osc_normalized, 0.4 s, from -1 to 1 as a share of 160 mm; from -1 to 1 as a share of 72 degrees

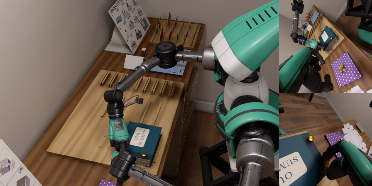R 480 26 876, 1 -3 -100, -30 95 -3, 13, tips 15 33 124, 23 59 125, 6 64 125, -10 42 56, -22 42 51. L 454 299 1019, 29 -7 -96, 22 98 0, 18, tips 17 -23 107, 17 -70 108, 6 -44 74, -10 -40 66, -21 -39 59. Base. Camera 349 1049 1923, 5 -80 -60, -100 -7 0

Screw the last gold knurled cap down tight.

[-0.018, 0.019, 0.000, 0.003, -0.011, -0.492, 0.99, 0.000, 0.000, 0.000, 0.000, 0.000, 0.000, 0.000, 0.000, 0.000, -0.006, 0.011, -0.004, 0.000, 0.000, 0.000, 0.000, 0.000, 0.000, 0.000, 0.000, 0.000, 0.62, 0.000, 0.000, 0.000, 0.000, 0.000, 0.000, 0.000, 0.000, 0.000, 0.000, 0.000, 0.000, 0.000, 0.000, 0.000, 0.000, 0.000, 0.000]
